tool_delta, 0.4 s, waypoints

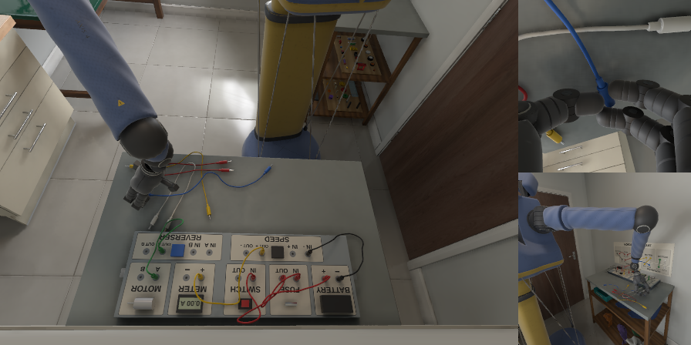R -307 771 368, -38 92 1, -40 -15 -91, 0, tips 0 -12 158, 15 12 160, -15 3 157. Base. Camera 793, 7 86 51, 100 -8 0

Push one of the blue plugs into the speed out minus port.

R493502474500500500500t500504497i500493497m500500500 B500500500
